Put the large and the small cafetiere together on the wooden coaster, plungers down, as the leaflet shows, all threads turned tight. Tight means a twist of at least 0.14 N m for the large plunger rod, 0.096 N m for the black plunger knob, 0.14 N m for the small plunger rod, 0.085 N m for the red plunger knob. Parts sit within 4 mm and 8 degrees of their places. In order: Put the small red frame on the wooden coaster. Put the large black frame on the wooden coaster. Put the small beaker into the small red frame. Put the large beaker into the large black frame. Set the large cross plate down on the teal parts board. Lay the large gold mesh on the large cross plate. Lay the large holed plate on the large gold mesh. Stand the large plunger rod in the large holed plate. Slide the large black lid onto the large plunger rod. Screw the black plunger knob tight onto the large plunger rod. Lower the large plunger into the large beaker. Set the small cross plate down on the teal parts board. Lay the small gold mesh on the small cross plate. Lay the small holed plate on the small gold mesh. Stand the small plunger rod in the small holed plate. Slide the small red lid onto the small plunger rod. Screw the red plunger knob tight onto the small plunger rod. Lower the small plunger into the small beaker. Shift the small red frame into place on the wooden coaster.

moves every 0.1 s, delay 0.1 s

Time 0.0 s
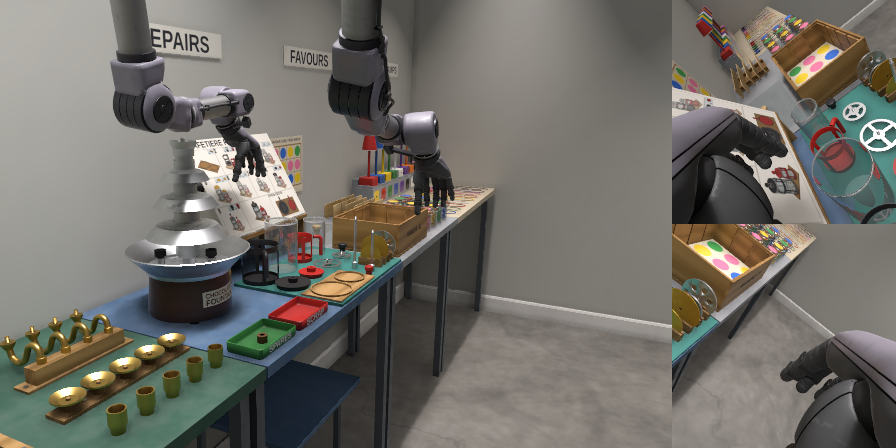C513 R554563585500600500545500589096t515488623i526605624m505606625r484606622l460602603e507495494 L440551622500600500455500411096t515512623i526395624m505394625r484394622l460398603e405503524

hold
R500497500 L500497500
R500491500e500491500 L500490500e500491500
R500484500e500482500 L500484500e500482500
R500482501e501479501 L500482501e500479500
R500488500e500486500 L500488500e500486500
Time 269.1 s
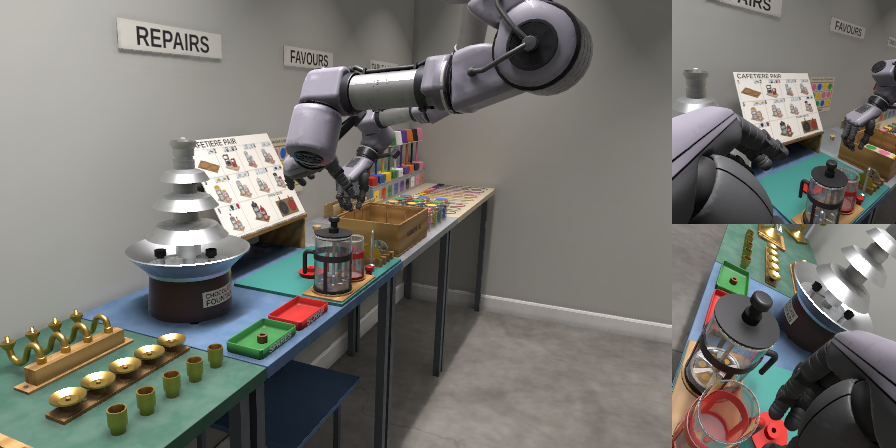C513 R511573632500600500422500438018t515531624i522563625m505564625r489540566l473538559e573493591 L494535503543568559562525426096t515510624i526397625m505396625r484396621l461399604e553484417

B553471480
B547474483
R502501499 B541477485
B534482487
B523488491
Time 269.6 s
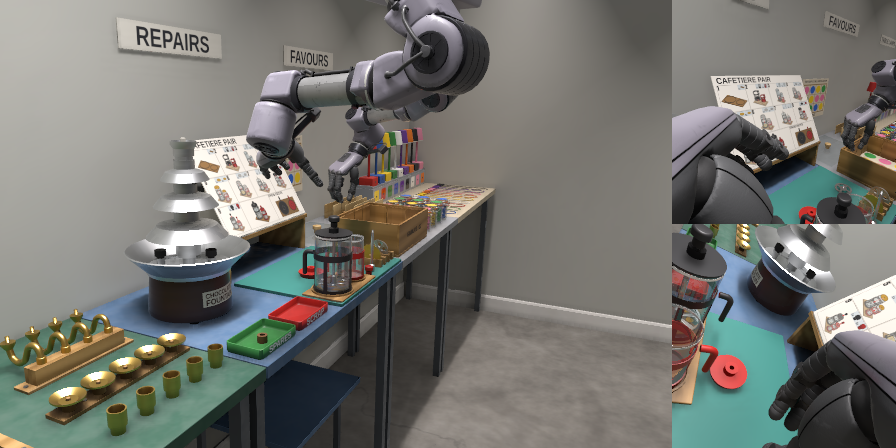C513 R506572663500600500417500444018t515531624i522563625m505564625r489540566l473538559e565493617 L480535535548568556556525421096t515510624i526397625m505396625r484396621l461399604e532484444

B513493495
hold
hold
hold
hold
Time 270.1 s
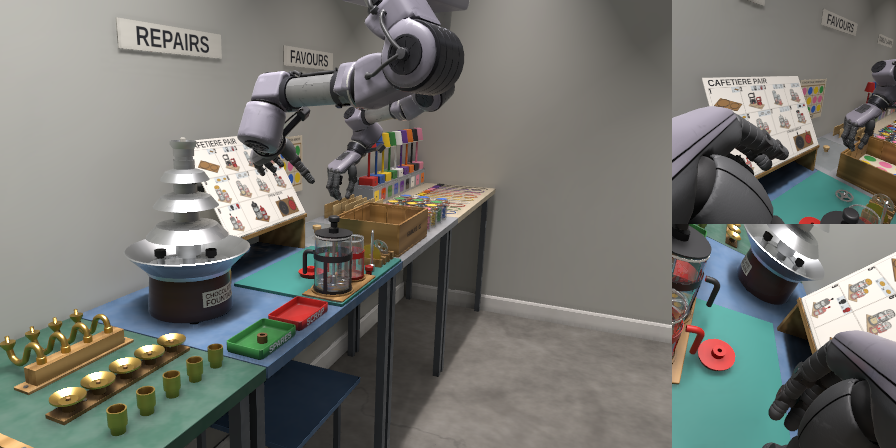C513 R505573670500600500416500445018t515531624i522563625m505564625r489540566l473538559e563493623 L477536543549568555555525420096t515510624i526397625m505396625r484396621l461399604e527484451

hold
hold
R500501500 L500501500
R500506500e500506500 L500506500e500506500
R500512500e500513500 L500512500e500513500
R500519500e500519500 L500519500e500519500
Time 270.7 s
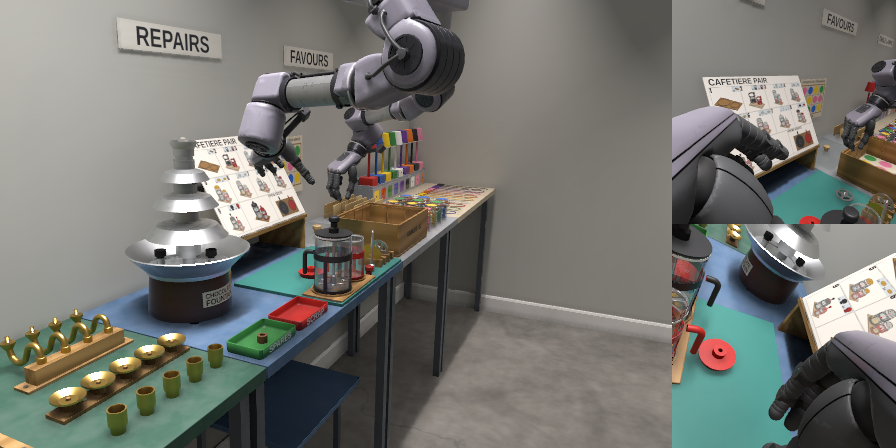C513 R505574670500600500416500445018t515531624i522563625m505564625r489540566l473538559e563493623 L477537543549568555555525420096t515510624i526397625m505396625r484396621l461399604e527485451

R500524500e497521500 L500524500e499521501
R500526500e496521500 L500526500e499522501
R500522500e498520500 L500522500e500520500
R500520500e500520500 L500519500e500520500
R500519500e501521500 L500519500e500520500
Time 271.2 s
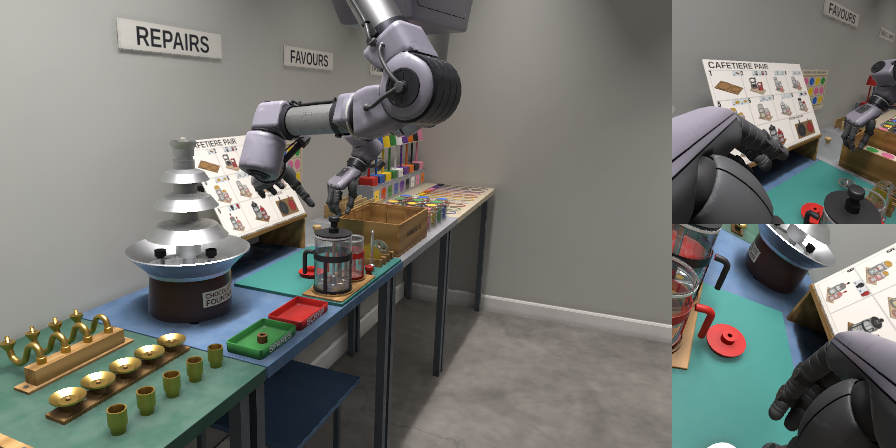C513 R506586670500600500416500445018t515531624i522563625m505564625r489540566l473538559e562504624 L477549543549568555555525420096t515510624i526397625m505396625r484396621l461399604e527496451

R500520499e501521500 L500520500e500520500
R500520500e500521500 L500521500e500520500
R500521500e500521500 L500521500e500521500
R500520500e500521500 L500520500e500521500
R500518500e502521500 L500518500e501520499
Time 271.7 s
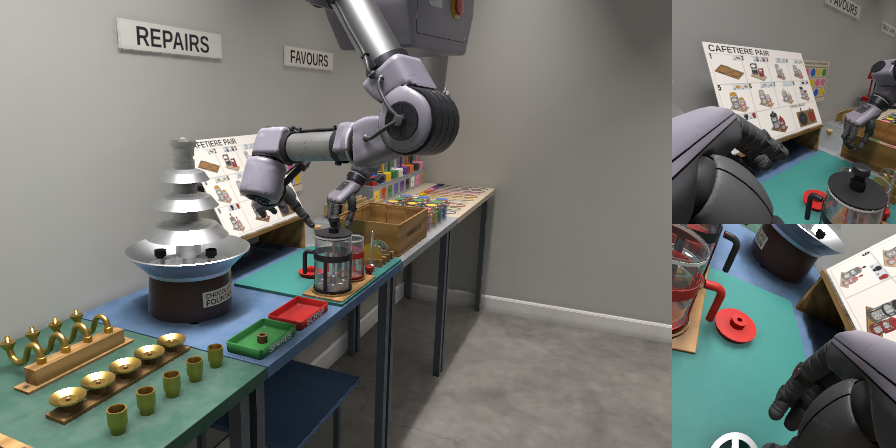C513 R505597670500600500416500445018t515531624i522563625m505564625r489540566l473538559e562515623 L477560543549568555555525420096t515510624i526397625m505396625r484396621l461399604e527507451

R500512500e505518500 L500512500e502517499
Re504510500
hold
hold
hold
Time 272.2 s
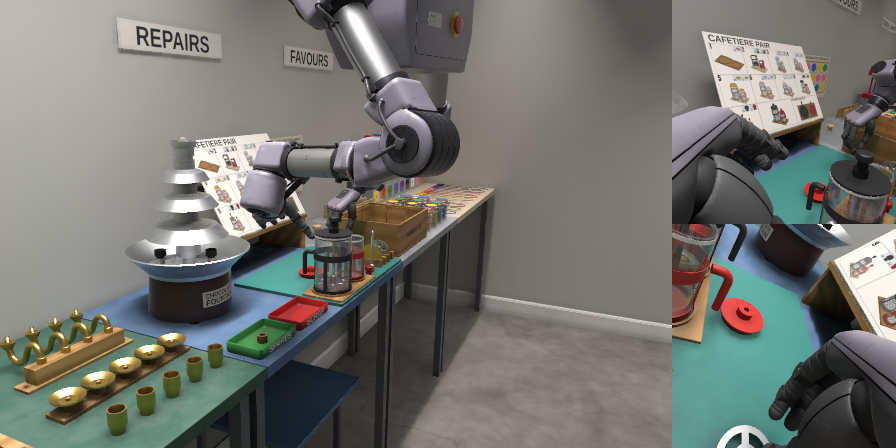C513 R506602670500600500416500445018t515531624i522563625m505564625r489540566l473538559e563523623 L477565543549568555555525420096t515510624i526397625m505396625r484396621l461399604e528514451

hold
R499505502500507500500
R498510504500514500500
R498512504500518500500
R498510503500516500500
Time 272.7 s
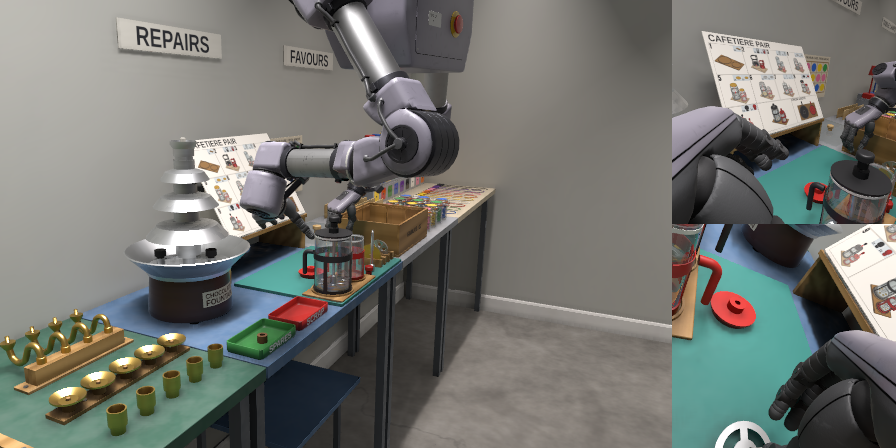C513 R505604671500600500411500454018t515531624i522563625m505564625r489540566l473538559e564523623 L477565543549568555555525420096t515510624i526397625m505396625r484396621l461399604e527514451

R499506502501510501500
hold
hold
R500500500500500500500
R500502500
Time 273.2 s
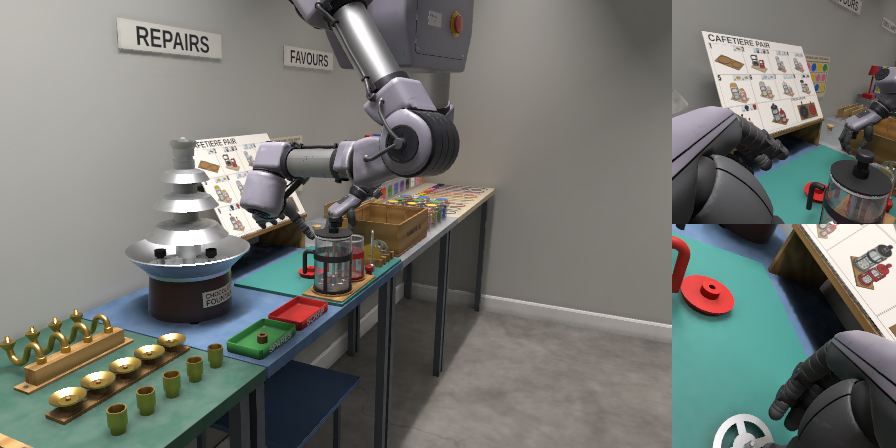C513 R505607672500600500405500469018t515531624i522563625m505564625r489540566l473538559e565524621 L477565543549568555555525420096t515510624i526397625m505396625r484396621l461399604e527514451

R500510499
R500519500
R499523500
R500521500
R500513499
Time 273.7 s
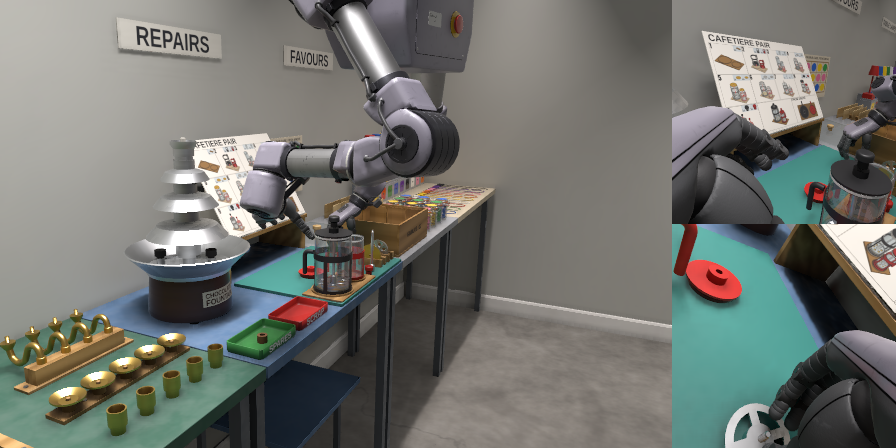C513 R504615672500600500405500469018t515531624i522563625m505564625r489540566l473538559e559524622 L477565543549568555555525420096t515510624i526397625m505396625r484396621l461399604e528514451

hold
hold
Rt500501501i500498500m500499501
Rt500504501i500495500m500496501
hold
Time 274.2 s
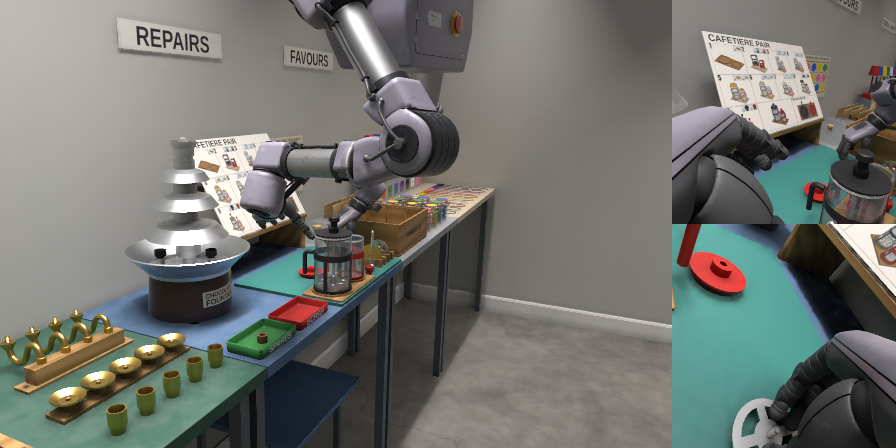C513 R504617671500600500405500469017t515531624i522563625m505563625r489540566l473538559e556523622 L477565543549568555555525420096t515510624i526397625m505396625r484396621l461399604e527514451

Rt500506500i499494500m500494500
Rt500501500i499494500m500494500
Ri499494500m500494500
Ri499494500m500499500
Rt501507498i500498499m500499499r500500499
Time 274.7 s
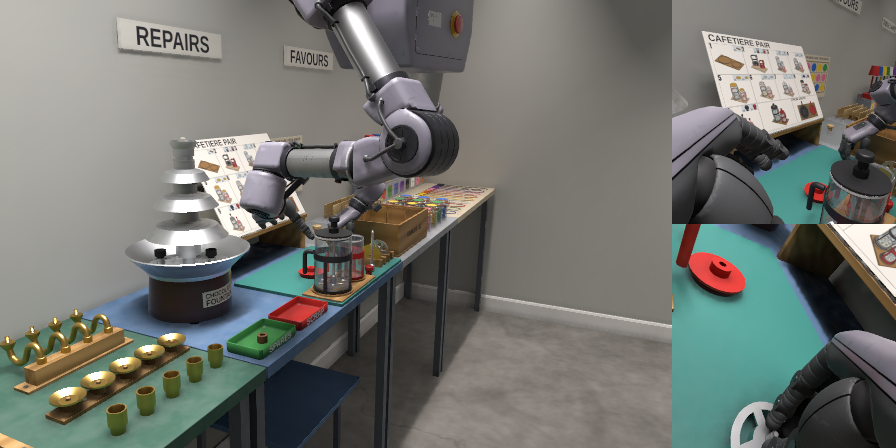C513 R504617671499600500405500469006t515533625i521554626m505555626r489540566l473538559e556524622 L477565543549568555555525420096t515510624i526397625m505396625r484396621l461399604e527514451

Rr500500497l500500498
hold
Rr500500497l500500497
Rr500501498
Rr500501498l500501498
R499499499
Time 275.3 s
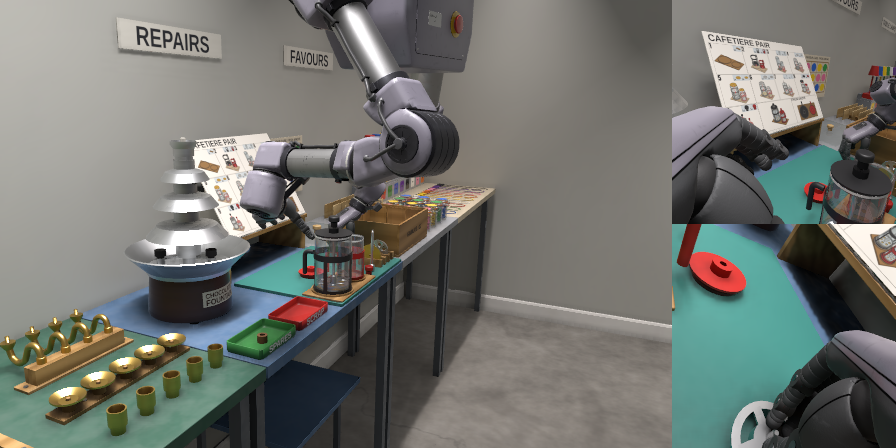C513 R505617672500600500405500469005t515535625i521556626m505555625r489541562l473538556e556523622 L477565543549568555555525420096t515510624i526397625m505396625r484396621l461399604e527514451

R494491497
R486484493t500504499r500500499
R473487485
R460495478m500499500
R453500475i500497499 L499500499
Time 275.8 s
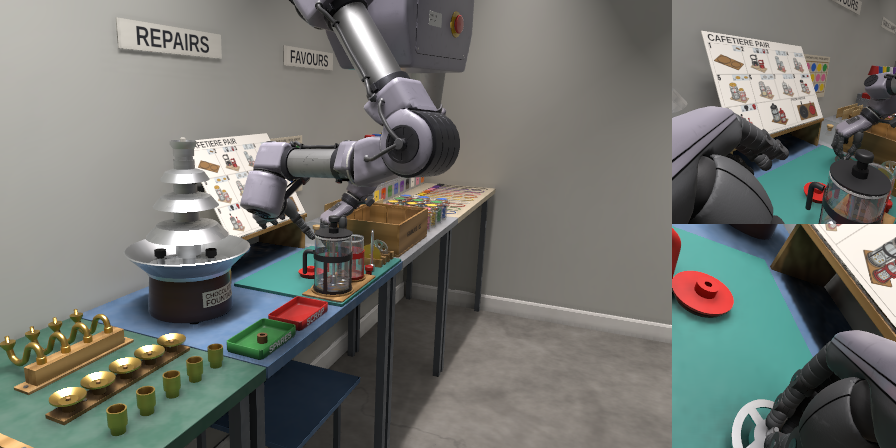C513 R496612667500600500405500469001t515538624i521555625m505555625r489541561l473539555e558526619 L477565543549568555555525420096t515510624i526397625m505396625r484396621l461399604e527514451

R454500476
R461502479
R469506483
R481511490
R493513497
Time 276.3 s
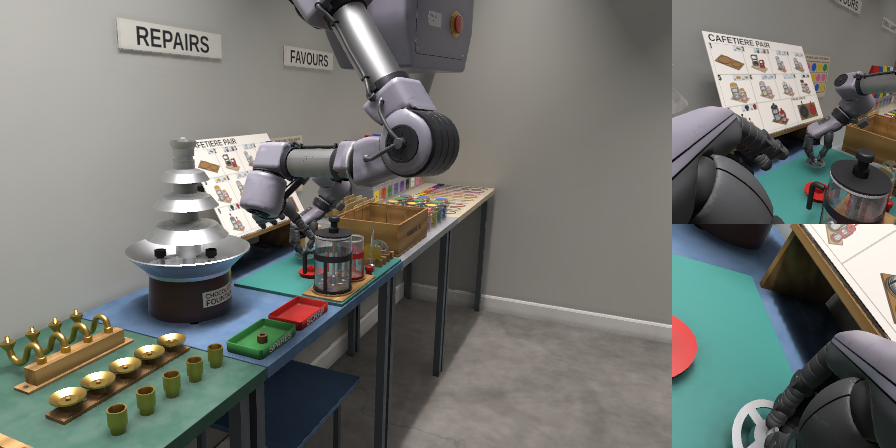C513 R475614656500600500405500469001t515539624i521555625m505554625r489541560l473539555e542528611 L477565543549568555555525420096t515510624i526397625m505396625r484396621l461399604e527514451

R500509500
hold
hold
Rt501502500i500498500
Rt500501500i500499500
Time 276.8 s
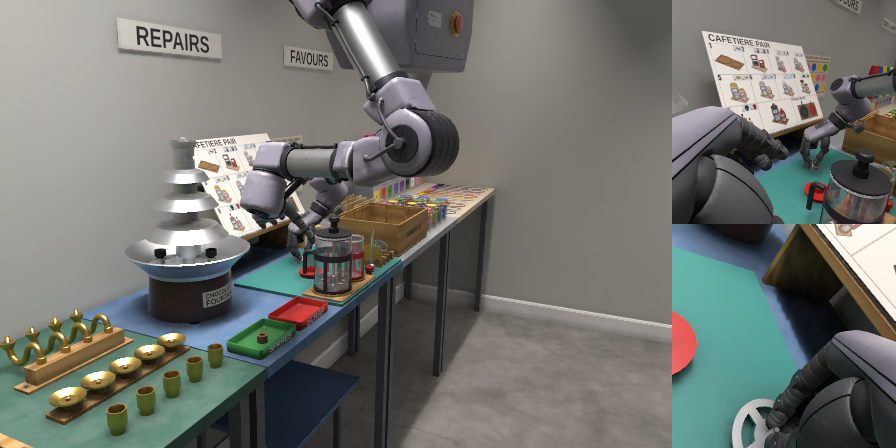C513 R474617656500600500405500469001t515538624i521555625m505554625r489541560l473539555e538527612 L477565543549568555555525420096t515510624i526397625m505396625r484396621l461399604e527514451

Rt500499500i500501500
Rm500501500
Rt500499500i500502500m500502500
Rt500499500
Rt500497500i500504500m500504500
Rt500493500i501510500m500508500r500500502l500500501
Ri501512499r500499503l500499503
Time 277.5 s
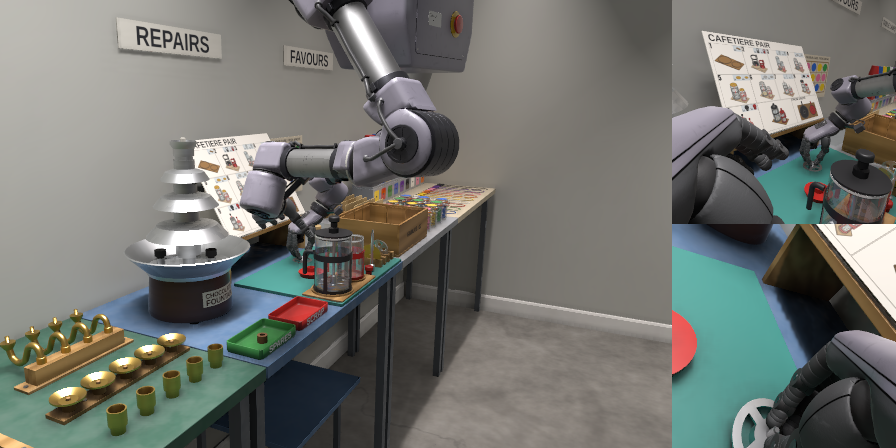C513 R474617656500600500405500469004t514536624i521556625m505556625r489541560l473539555e538527612 L477565543549568555555525420096t515510624i526397625m505396625r484396621l461399604e527514451

Rt501495500i501511499m500506500r500499504
Ri500503500r500499503l500499503
Ri500498501m500501501r500500502
Rr500500502
hold
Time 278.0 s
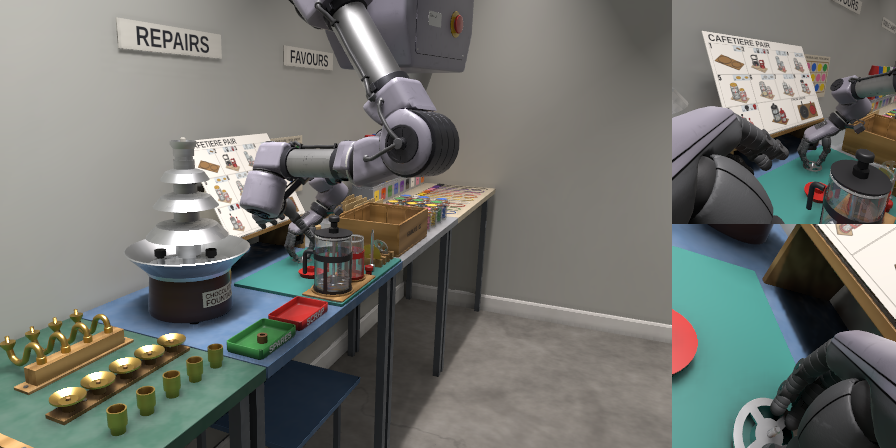C513 R474617656500600500405500469020t515530624i522567625m505564625r489540565l473538559e538527612 L477565543549568555555525420096t515510624i526397625m505396625r484396621l461399604e527514451

R500498500
R500488500
R503478501500498499500i500499500
R518473502500491498500
R533473504501482496500
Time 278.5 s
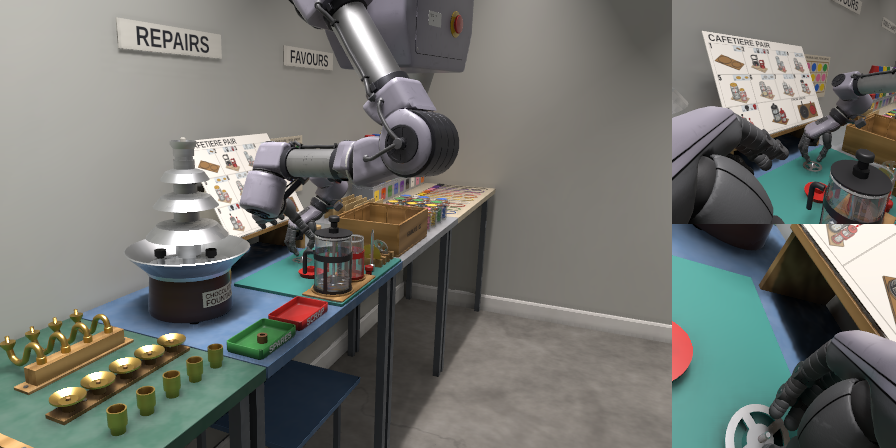C513 R475612656500600500405500468019t515530624i522564625m505564626r489540566l473538559e541528610 L477565543549568555555525420096t515510624i526397625m505396625r484396621l461399604e527514451

R542475505501478495500t500503500i500498500m500498499r500500499
R543476503500477495500t500500501i500499500m500499500r500501500
R546481501498476494500t500502499i500498499m500498499r500500499
R548486499496476494500t499500500i500501500m500499500r500500501
R549492496494478495500i500501500m500499500
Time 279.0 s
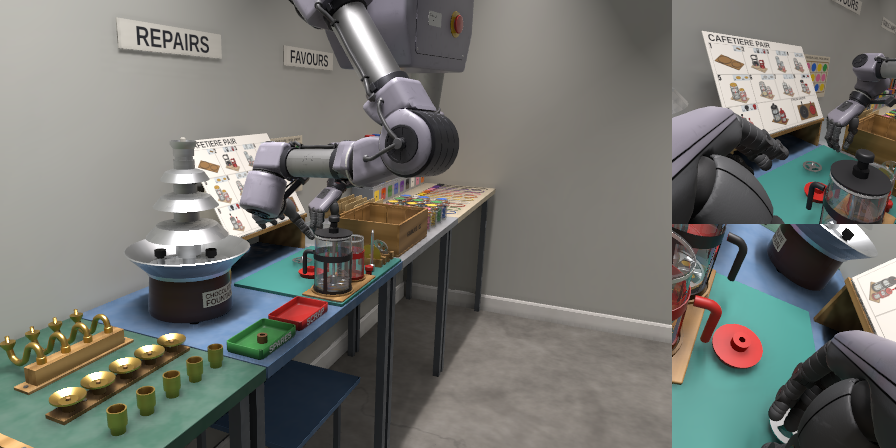C513 R496599657508600503425508435017t515531624i522562625m505563625r489540566l473538559e556528614 L477565543549568555555525420096t515510624i526397625m505396625r484396621l461399604e527514451

R549499492492481496500t500500501i500500501
R548503489491482496500t501503500i500499500m500499500r500500499
R544504489491485497500t501500500i500499500m500501500r500500499
R527503493494491499500m500501500
R510501498t500499500
